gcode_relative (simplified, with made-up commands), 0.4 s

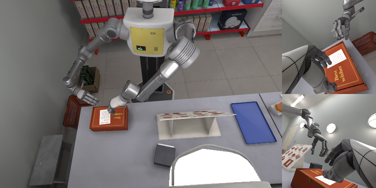R 490 -323 939, 19 85 -49, 47 36 81, 20, tips 16 32 134, 25 69 136, 6 69 135, -12 69 131. L 545 -136 978, 0 0 -100, -39 92 0, 55, tips 13 -15 134, 25 -86 135, 6 -86 135, -11 -87 131. Base. Camera 952 156 1886, -50 -15 -85, -17 98 -7

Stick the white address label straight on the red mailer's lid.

T1 G91 G1 X-20.0 Y-34.0 Z33.2 A0.0 B0.0 C0.0 S33.5
T1 M100 (thumb) -1.1 -7.8 0.6
T1 M100 (index) 0.0 8.3 0.0
T1 M100 (middle) 0.0 8.2 0.0
T1 M100 (ring) 0.2 8.3 0.0
T2 G91 G1 X-0.1 Y0.3 Z0.1
